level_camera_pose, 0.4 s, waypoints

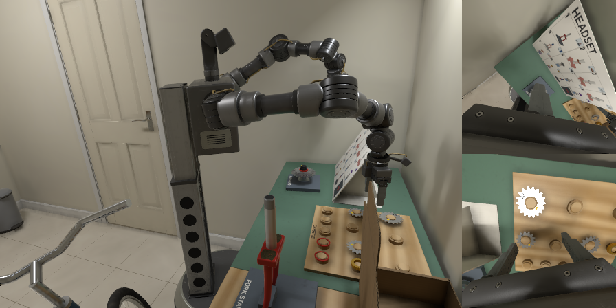R 470 504 863, -1 100 1, -6 1 -100, 87. L 488 266 1347, 1 100 0, 35 0 -94, 0. Base. Camera 1390, -3 33 94, 100 8 0
R618626466499600501494501400087 L622566587501600500535500406000 B500500500

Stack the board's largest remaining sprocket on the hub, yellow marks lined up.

R635638466500600500499500400087 L622567587500600500535500406000
